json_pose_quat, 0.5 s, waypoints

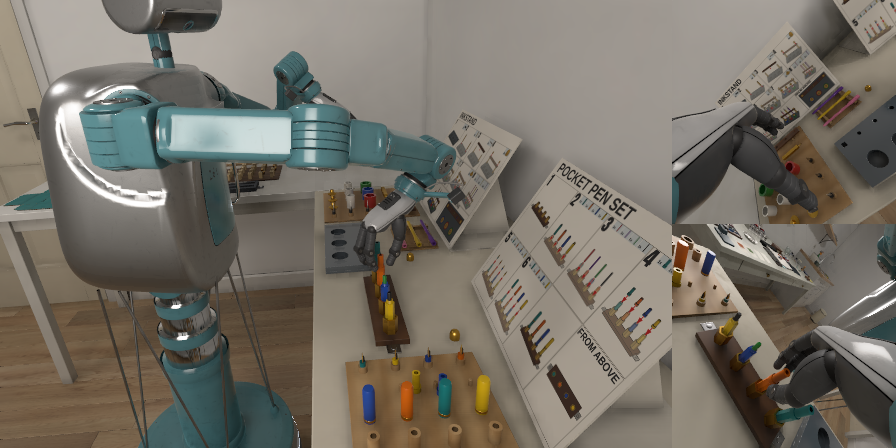R 472 -168 83, -8 -1 -100, -93 -36 8, 23, tips 15 28 124, 24 66 126, 6 65 125. L 409 238 225, 0 0 -100, -100 0 0, 96, tips 15 12 123, 21 -106 124, 4 -106 125. Base. Camera 388 -909 492, 0 92 -40, 100 -3 -7
{"right": {"position": [0.472, -0.168, 0.083], "rotation": [0.028, 0.823, -0.566, -0.030], "gripper": 0.023, "thumb": [0.015, 0.028, 0.124], "index": [0.024, 0.066, 0.126], "middle": [0.006, 0.065, 0.125]}, "left": {"position": [0.409, 0.238, 0.225], "rotation": [0.001, -0.707, 0.707, 0.001], "gripper": 0.096, "thumb": [0.015, 0.012, 0.123], "index": [0.021, -0.106, 0.124], "middle": [0.004, -0.106, 0.125]}, "base": [0.000, 0.000, 0.000]}

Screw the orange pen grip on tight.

{"right": {"position": [0.472, -0.169, 0.080], "rotation": [0.039, 0.997, -0.069, -0.003], "gripper": 0.022, "thumb": [0.015, 0.029, 0.125], "middle": [0.006, 0.066, 0.125]}, "left": {"rotation": [0.000, -0.707, 0.707, 0.000]}}
